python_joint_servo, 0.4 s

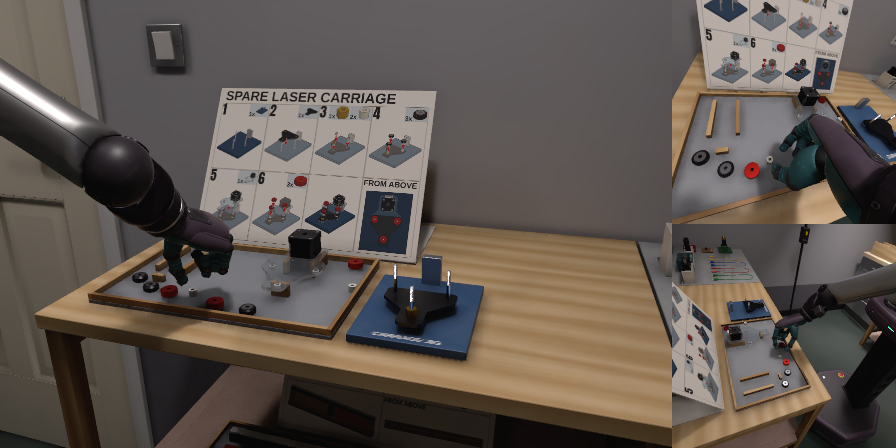R joints -50 62 -59 119 134 43 -67, 550 49 48, 14 33 -93, 92 -39 0, 11, tips 15 29 124, 15 66 126, 6 43 74, -10 40 66, -21 39 60. Torso joints 724. Camera -26 -503 388, 83 46 -33, 48 -88 -2
arm.servo_j([-0.880, 1.083, -1.037, 2.086, 2.334, 0.754, -1.173])
arm.gripper.move(0.011)
arm.move_thumb(0.015, 0.029, 0.124)
arm.move_index(0.015, 0.066, 0.126)
arm.move_middle(0.006, 0.043, 0.074)
arm.move_ring(-0.010, 0.040, 0.066)
arm.move_little(-0.021, 0.039, 0.060)
torso.move(0.724)

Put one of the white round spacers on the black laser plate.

arm.servo_j([-0.885, 1.158, -0.993, 2.050, 2.421, 0.747, -1.183])
